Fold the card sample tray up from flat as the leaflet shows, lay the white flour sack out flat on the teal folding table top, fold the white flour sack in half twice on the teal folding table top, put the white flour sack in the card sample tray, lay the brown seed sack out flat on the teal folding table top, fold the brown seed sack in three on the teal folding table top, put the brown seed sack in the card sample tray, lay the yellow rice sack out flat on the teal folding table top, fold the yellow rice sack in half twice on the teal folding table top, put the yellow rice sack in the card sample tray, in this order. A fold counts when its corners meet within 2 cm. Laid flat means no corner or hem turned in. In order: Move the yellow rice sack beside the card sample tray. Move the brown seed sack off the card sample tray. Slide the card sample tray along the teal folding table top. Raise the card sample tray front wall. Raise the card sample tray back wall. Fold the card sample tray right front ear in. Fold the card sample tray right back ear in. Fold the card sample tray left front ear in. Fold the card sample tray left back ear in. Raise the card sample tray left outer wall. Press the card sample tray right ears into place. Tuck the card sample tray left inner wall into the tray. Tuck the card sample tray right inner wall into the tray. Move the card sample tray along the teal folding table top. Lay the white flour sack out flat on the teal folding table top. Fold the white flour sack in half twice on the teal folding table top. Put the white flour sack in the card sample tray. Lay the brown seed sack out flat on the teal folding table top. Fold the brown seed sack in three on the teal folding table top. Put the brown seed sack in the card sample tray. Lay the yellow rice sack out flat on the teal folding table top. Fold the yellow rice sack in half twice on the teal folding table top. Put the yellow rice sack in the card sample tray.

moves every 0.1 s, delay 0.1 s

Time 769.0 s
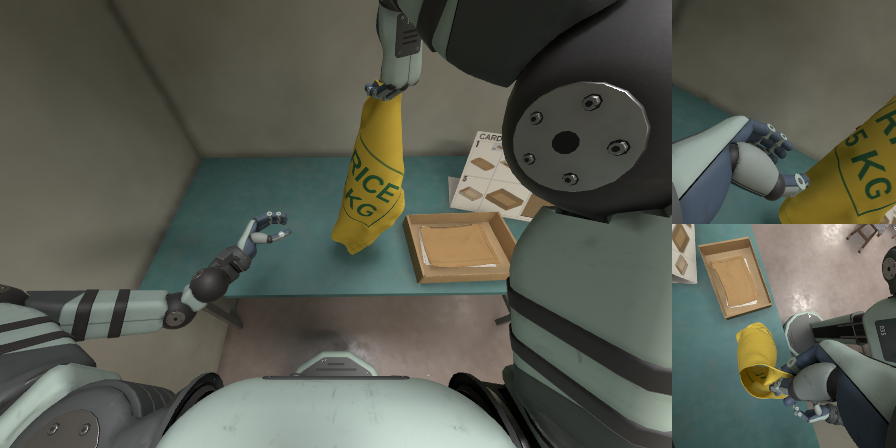C555 R516541348474571566531570436000t513540604i519543606m503538604r489538602e529511271 L465614328593509535535500406032t512483605i517439605m503439606r489438602e378580264 E500555

hold
hold
hold
hold
hold
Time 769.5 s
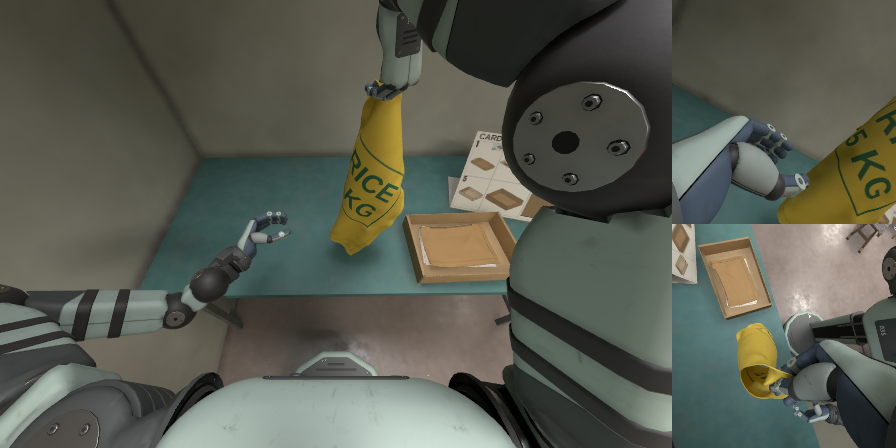C555 R516541348474571566531570436000t513540604i519543606m503538604r489538602e529511271 L465614328593509535535500406032t512483605i517439605m503439606r489438602e378580264 E500555

hold
hold
hold
hold
R502500499500494501500 L503496499501497500500
R503500499500488501500 L505493500501493500500
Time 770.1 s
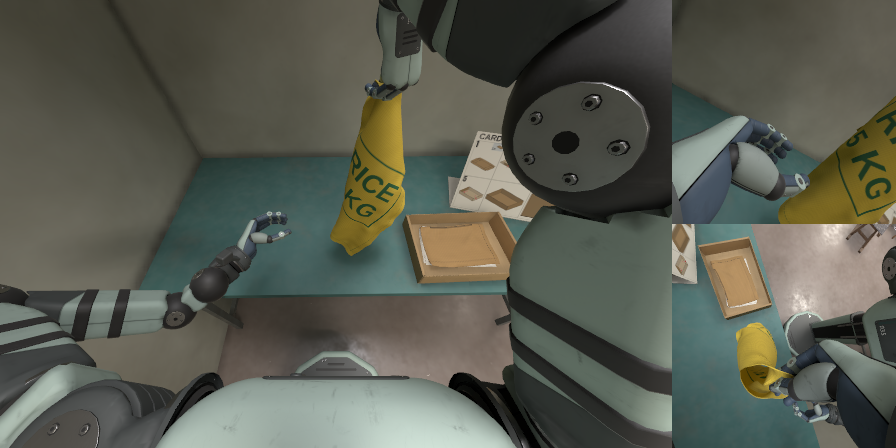C555 R515541348473571565532570437000t513540604i519543606m503538604r489538602e529511271 L465614328593509536536500407032t512483605i517439605m503439606r489438602e378580264 E500555

R504499499500485500500 L507492501501492499500
R503499499500485500500 L506492501500493499500
R502499499500485501500 L505492500500493499500
R502500498500485500500 L505492500501493499500
R502500499500485500500 L506493500501493499500
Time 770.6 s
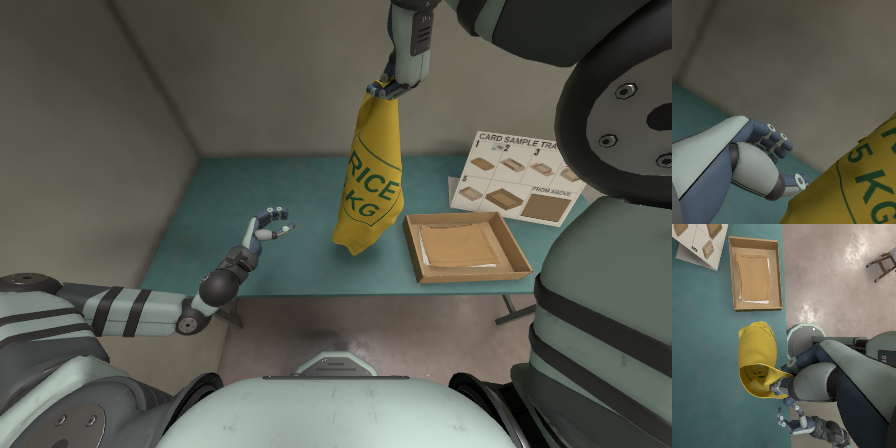C555 R516541348456571555548571448000t513540604i520544606m503538604r489538602e534509270 L467610329587507548548500412032t512483605i517439605m503439606r489438602e382585270 E500555

R502500499500485501500 L506493500501493499500e512519511
R503500499500486501500 L506492500500493499500e513522508
R503499499500486500500t507539471 L506492500500493499500e516524508
R502499500500485500500 L507492500501493499500e517531504
R501500500500485500500 L507493500501493499500e517540494
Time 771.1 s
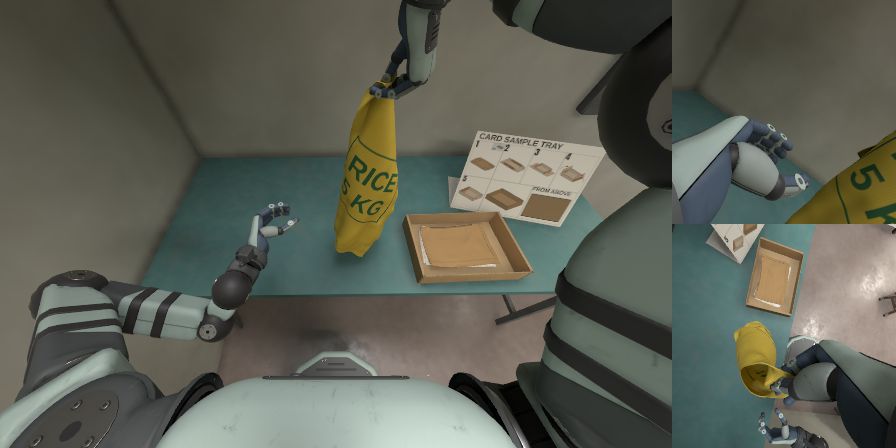C555 R516541348443571541561570463000t513541604i520544606m503539605r489538602e538508270 L470606330580505559559500420032t512483605i517439605m503439606r489438602e388595276 E500555

R502500499500486501500 L507493500501493499500e519547487
R502499499500487501500 L504493500500493499500e521546483
R502499499500491500500 L501495499500495499500e514529487
hold
L500499499
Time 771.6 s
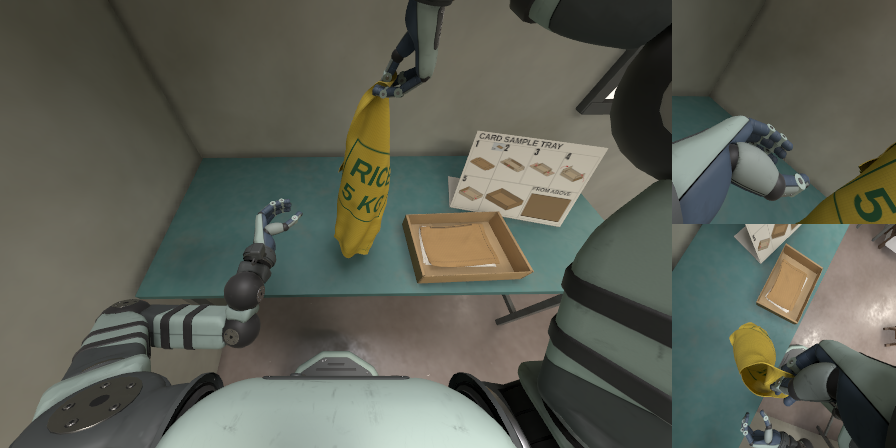C555 R516541348435571528567571477000t513541604i520544606m503539605r489538602e540508271 L471603331574504568568500426032t512483605i517439605m503439606r489438602e397616270 E500555

hold
hold
hold
hold
hold
